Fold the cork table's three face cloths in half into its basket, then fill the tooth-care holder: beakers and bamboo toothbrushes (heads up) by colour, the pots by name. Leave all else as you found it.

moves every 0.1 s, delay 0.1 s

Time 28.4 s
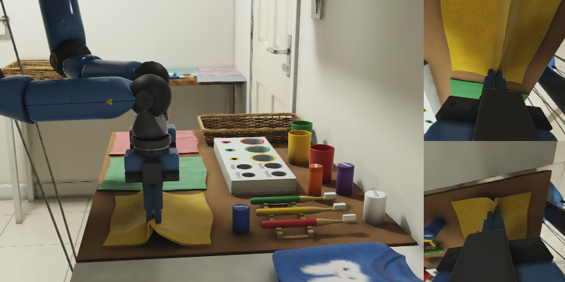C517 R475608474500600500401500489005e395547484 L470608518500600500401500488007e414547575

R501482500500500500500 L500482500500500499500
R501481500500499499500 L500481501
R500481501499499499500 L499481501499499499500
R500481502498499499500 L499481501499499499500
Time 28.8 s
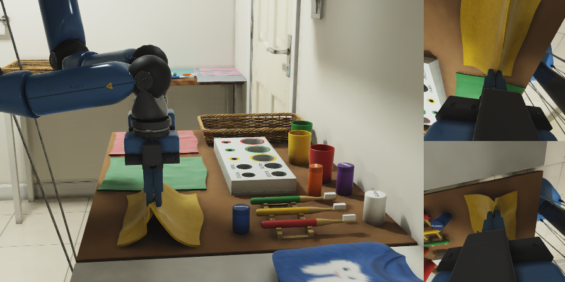C517 R475600473501600500401501488005e395547484 L470600518501600500401501488007e413547575

R501481502498499498500 L499482502499499499500
R502482501499499498500 L499482502499498498500
R502482502499498498500 L499482501498498497500
R502481502498498498500 L499481501498498497500
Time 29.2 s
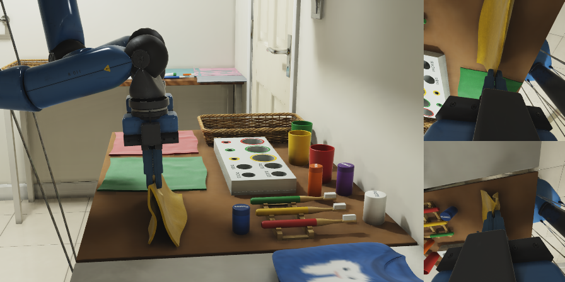C517 R475592474504600498401503486005e395547484 L469592519504600498401503485007e412547576

R501481502498498498500 L498481502498498498500
R502481503498498497500 L498482502498498497500
R502482503498498497500 L498482502498498497500
R502484502498498497500 L499484502498498497500
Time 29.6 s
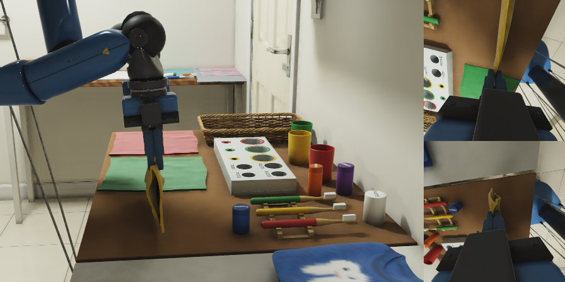C517 R476583475507600495402506483005e395547485 L469583519508600495402507482007e411548578

R502487502498498497500 L499487502
R501491502498499498500 L499490501499499498500
R501494501499499499500 L500493500
R501496500 L500497500
